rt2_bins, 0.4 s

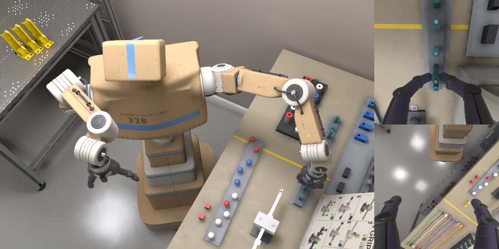R 388 -131 1257, 0 0 -100, 0 100 0, 126, tips 0 -74 146, 0 74 147. L 383 563 931, 0 0 -100, 56 83 0, 12, tips 0 13 147, 0 -15 147. Base. Camera 851 145 2365, -50 -1 -87, 12 99 -8

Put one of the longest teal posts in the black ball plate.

0 128 128 128 128 128 128 0 128 128 128 128 128 128 125 129 164 128 128 128 255 128 114 120 128 148 116 128 128 128
